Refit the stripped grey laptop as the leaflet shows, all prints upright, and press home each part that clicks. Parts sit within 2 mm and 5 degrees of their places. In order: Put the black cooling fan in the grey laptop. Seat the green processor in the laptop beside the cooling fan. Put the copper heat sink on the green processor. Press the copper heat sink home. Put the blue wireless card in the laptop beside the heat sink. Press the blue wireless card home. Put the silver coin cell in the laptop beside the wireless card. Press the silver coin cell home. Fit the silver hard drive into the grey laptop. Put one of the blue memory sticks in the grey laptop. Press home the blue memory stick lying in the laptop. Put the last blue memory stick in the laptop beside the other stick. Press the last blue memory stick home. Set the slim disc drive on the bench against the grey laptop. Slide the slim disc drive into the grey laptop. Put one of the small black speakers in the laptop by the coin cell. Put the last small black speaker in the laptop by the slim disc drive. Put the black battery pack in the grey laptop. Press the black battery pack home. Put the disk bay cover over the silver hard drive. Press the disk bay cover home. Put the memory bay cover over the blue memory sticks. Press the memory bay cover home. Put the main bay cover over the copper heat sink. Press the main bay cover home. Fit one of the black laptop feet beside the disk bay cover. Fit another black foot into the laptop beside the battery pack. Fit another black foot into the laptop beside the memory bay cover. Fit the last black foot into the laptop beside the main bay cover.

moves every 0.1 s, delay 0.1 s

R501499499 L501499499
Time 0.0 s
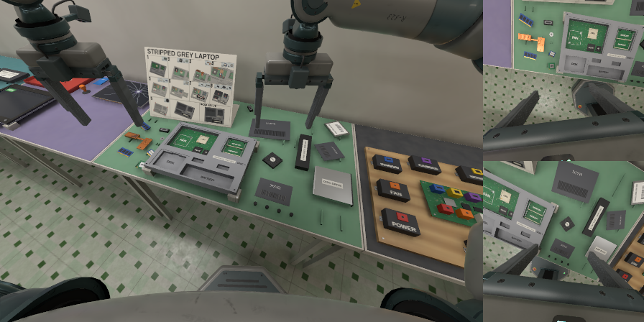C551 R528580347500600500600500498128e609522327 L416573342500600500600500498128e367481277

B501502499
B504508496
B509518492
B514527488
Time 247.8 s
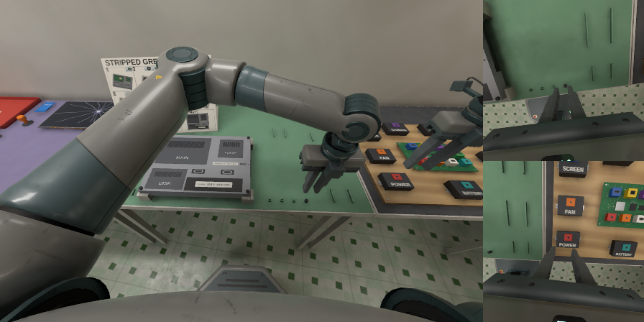C551 R628604330500600500599500488040e664546254 L552618318500600501600500497021e471544341

hold
L499501499
hold
hold
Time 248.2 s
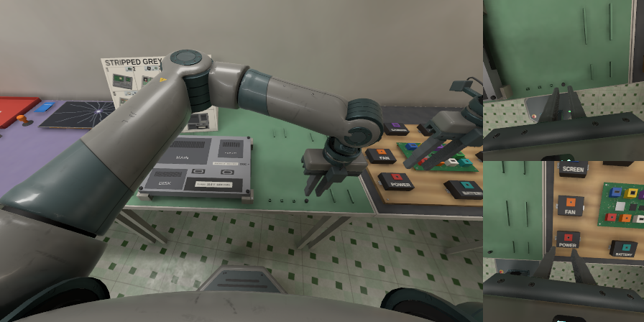C551 R628604330500600500599500488040e664546254 L553619317500600500600500497021e472545341

hold
L499508499
L498518499
L498527499
L499530500499500499500
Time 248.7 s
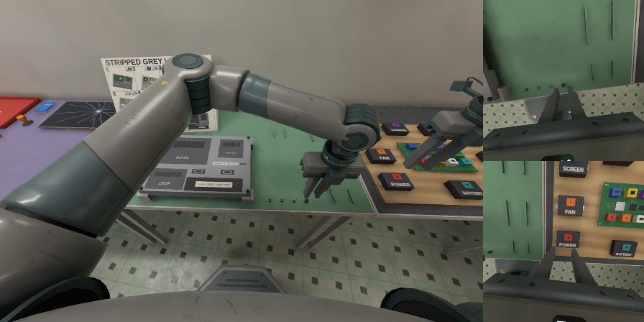C551 R628604330500600500599500488040e664546254 L553623317500600500600500497021e472547341

L499526499e500514500
L499520499e502512499
Re500501502 L499511499
hold
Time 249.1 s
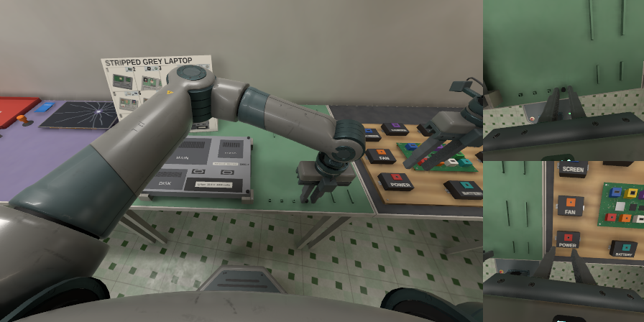C551 R628605330500600500599500488040e664547254 L553632316500600499600500497021e472553341

hold
hold
hold
hold
L499499499500500500478
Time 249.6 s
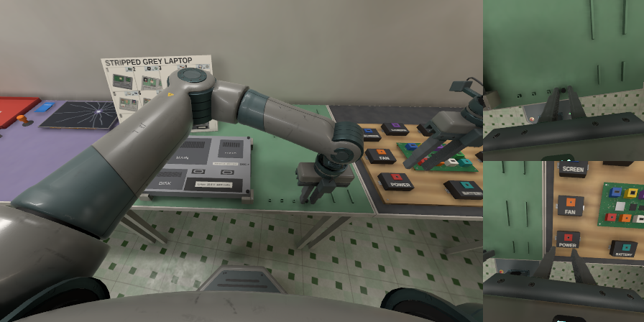C551 R628604330500600500599500488040e664547254 L553633317501600499600499497021e472554341

hold
hold
hold
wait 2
L497486501
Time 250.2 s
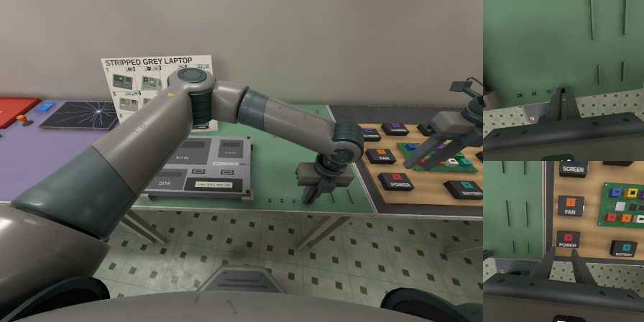C551 R628604330500600500599500488040e664547254 L553633317500600499600499497009e472554341

L491473503
L475461511
L457460519e458472510
Re499499502 L441469528
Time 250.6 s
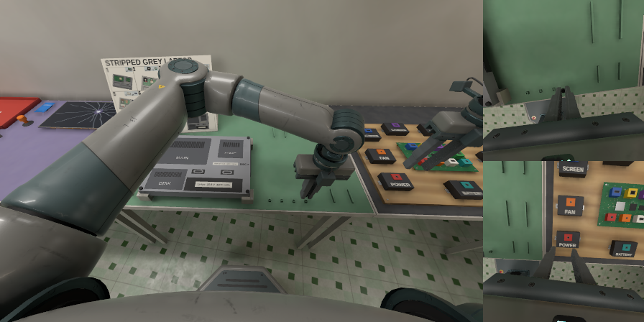C551 R628604330500600500599500488040e664547254 L548624319501600500600499497009e468550342

L432480533
L428490534
L426496535
L426498535
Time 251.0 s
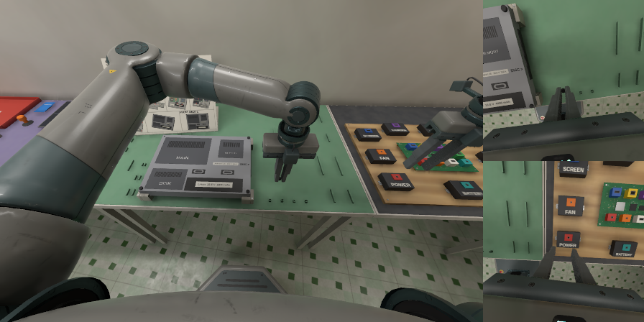C551 R628604330500600500599500488040e665547254 L526618330501600499600499497009e446543346

L426498535
L426498535
L426498535
L426498535
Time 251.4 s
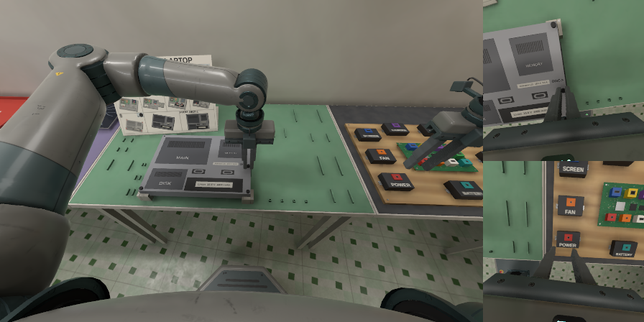C551 R628604330500600500599500488040e665547254 L502617342501600499600499497009e419544344

L426498535e435498478
L426498535
L426498536
L426498536
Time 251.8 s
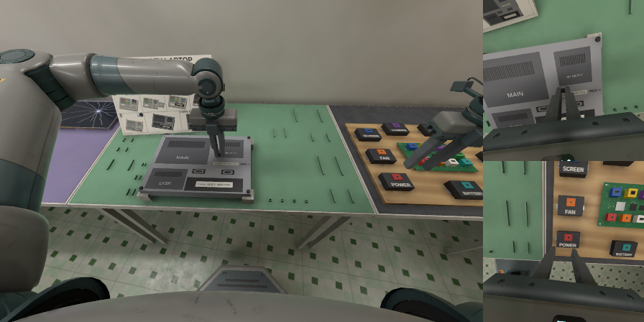C551 R628604330500600500599500488040e665547254 L477617354501600499600499497009e396543337

L426498536
L426498535e458500473
L427498535
L427498535
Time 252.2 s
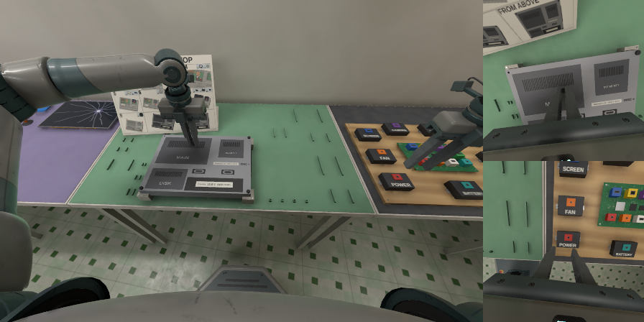C551 R628604330500600500599500488040e665547254 L452616366501600499600499497009e379545327

L429498534
L436499530
L446500526
L462505518e492503493
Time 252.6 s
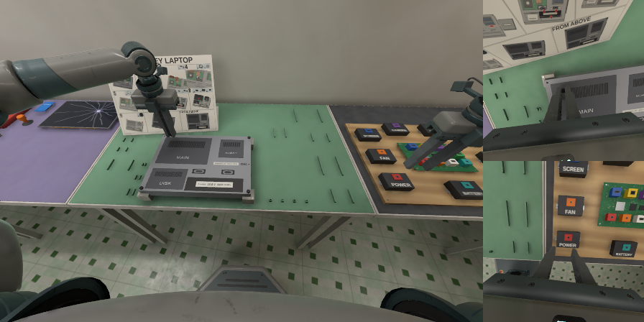C551 R628604330500600500599500488040e665547254 L429616377501600499600499497009e369545319

L477509511e496501496
L490508504e498502498
L496504501
hold
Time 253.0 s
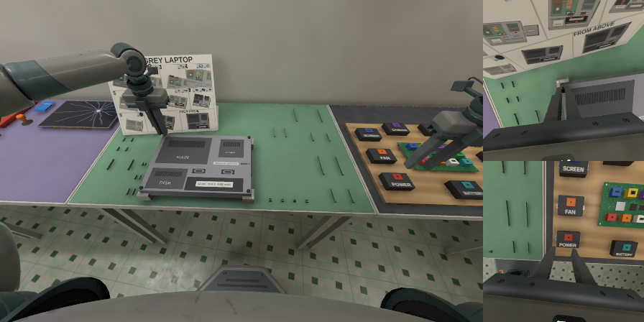C551 R628604330500600500599500488040e665547254 L421618381500600499600499497009e366546317

hold
hold
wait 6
L500501500
L499503500
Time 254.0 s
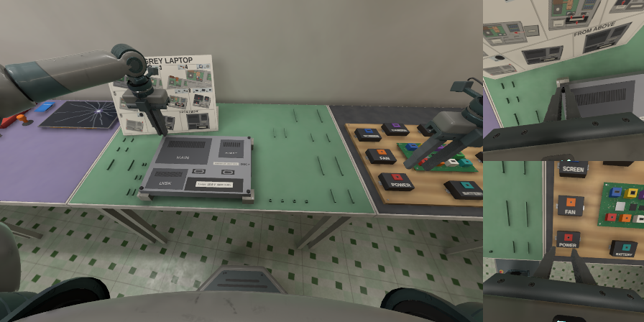C551 R628604330500600500599500488040e665547254 L421619382500600499600500497009e366546317

L499505500
L499504499
L499504499
L500504499
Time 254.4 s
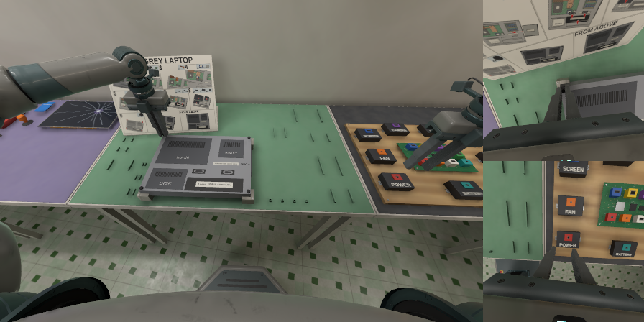C551 R628604330500600500599500488040e665547254 L421620382500600499600500497009e366547317

L500504499
L500504499
hold
L499501499
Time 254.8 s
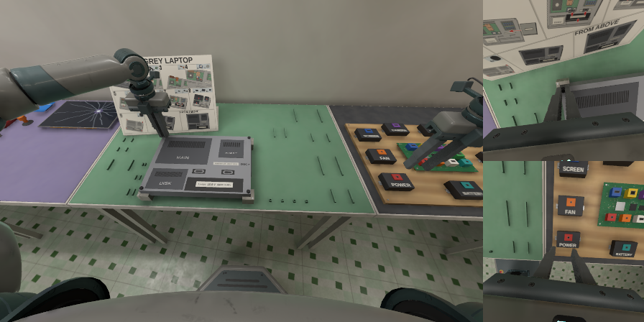C551 R628604330500600500599500488040e665547254 L421622382500600499600500497009e366548317

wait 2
L499503499
L499505499
L499508499
L499511499
L499515499
L499517499
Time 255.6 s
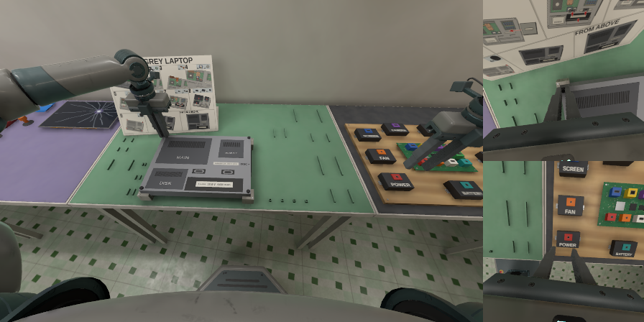C551 R628604330500600501599500488040e665547254 L421622382500600500600500497009e366548318

hold
hold
L499511499
L499506499
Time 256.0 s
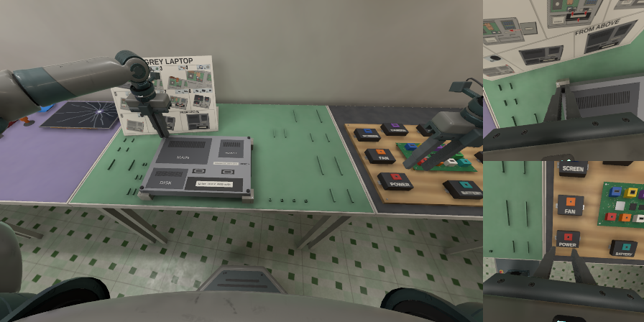C551 R628604331500600501599500488040e665547255 L421622383500600500600500497009e366549319

L499502499
L499499499
hold
hold
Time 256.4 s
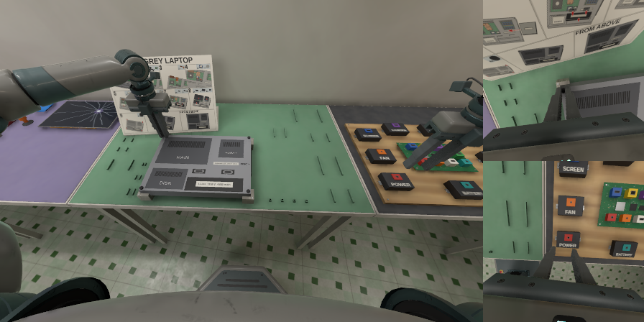C551 R628604331500600500599500488040e665547254 L421622382500600499600500497009e366548318

L500499499
hold
hold
L500499499501500500512
hold
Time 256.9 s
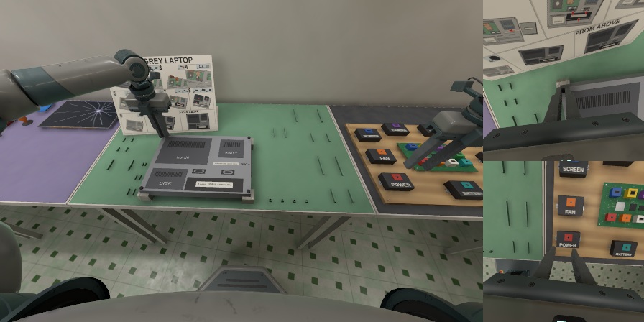C551 R628604330500600500599500488040e665547254 L421622382500600499600500497009e366548317

hold
L499499499
L499496499
L499490499
L499486499
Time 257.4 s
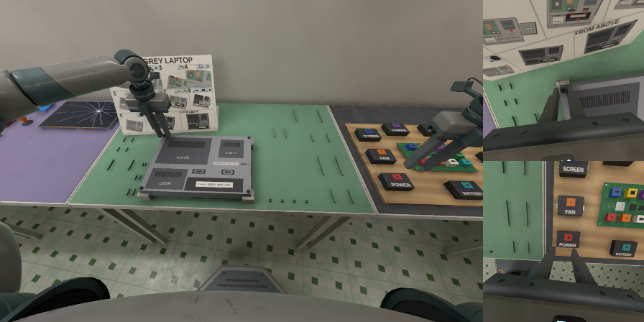C551 R628604330500600500599500488040e665547254 L421622382500600500600500497021e366548317

L500486499
L500489499
hold
hold
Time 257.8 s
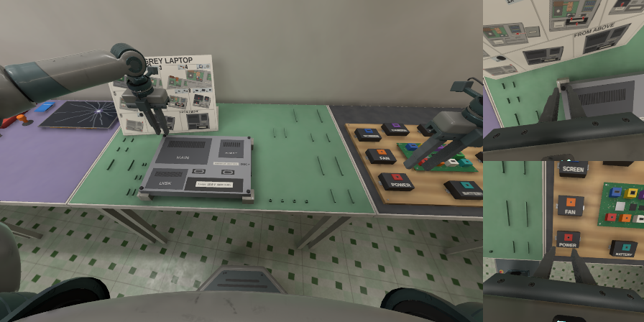C551 R628604330500600500599500488040e665547254 L421618382500600500600500497021e366547317

hold
hold
L492492495500500500538e497494497
L484484490
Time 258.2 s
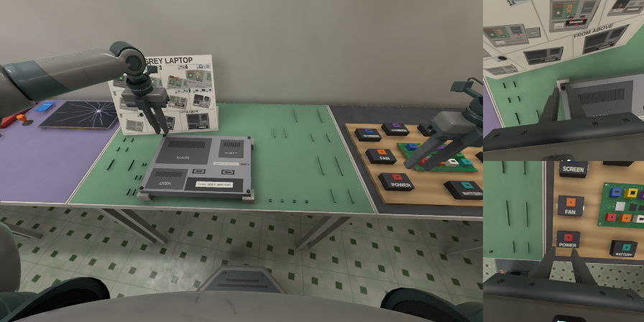C551 R628604330500600500599500488040e665547254 L421617382500600500600500497024e366546317

L471471483
L462464478
L457458476
L457458475
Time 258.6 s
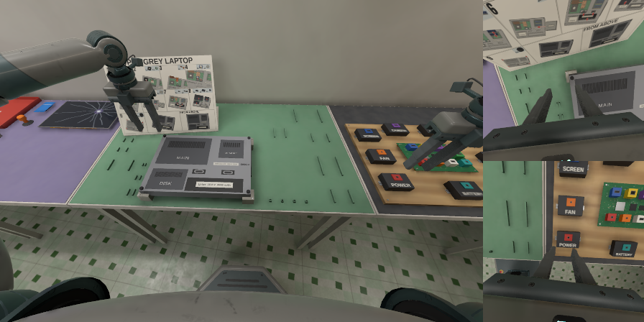C551 R628604330500600500599500488040e665547254 L412608376500600500600500497059e360543311

L461462477
L467467481
L476476485
L483483490
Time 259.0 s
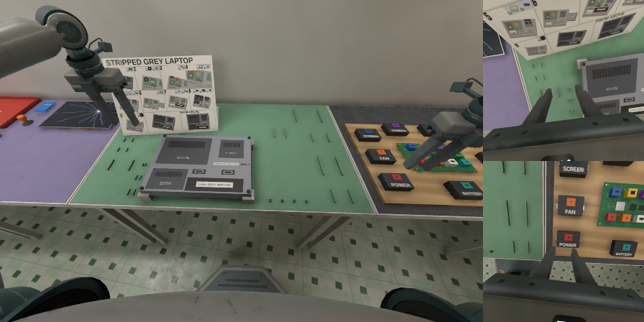C551 R628604330500600500599500488040e665547254 L399596370500600501600500497059e352539300

L490491493499500500500
L495495497
hold
hold
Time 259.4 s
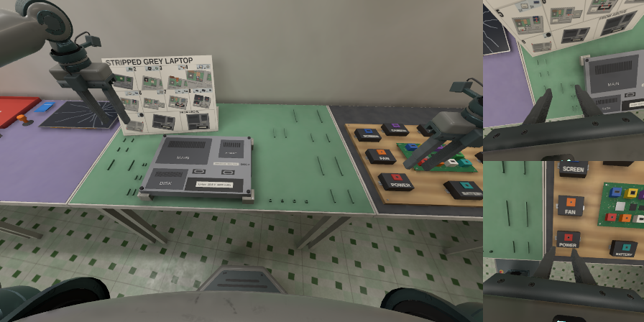C551 R628604330500600500599500488040e665547254 L396593368501600500600499497059e350538297

hold
hold
hold
hold
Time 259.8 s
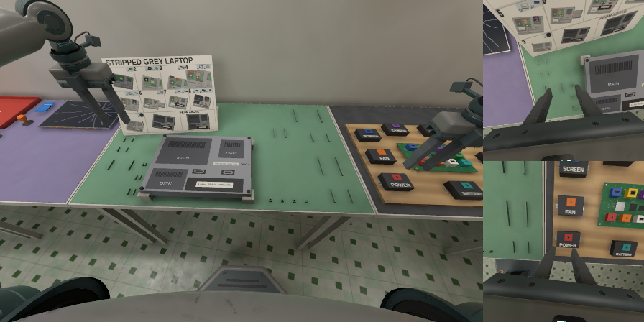C551 R628604330500600500599500488040e665547254 L396593368500600500600500497059e350538297

hold
hold
hold
hold
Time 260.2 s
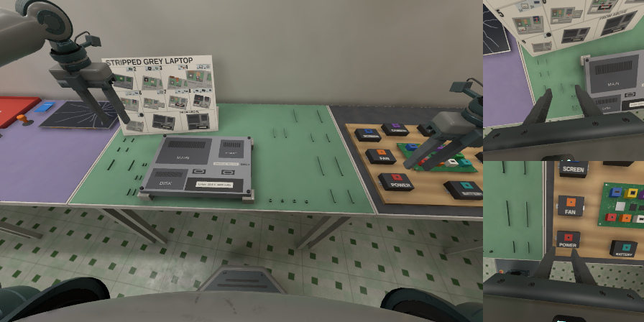C551 R628604330500600500599500488040e665547254 L396593368500600500600500497059e350538297

done
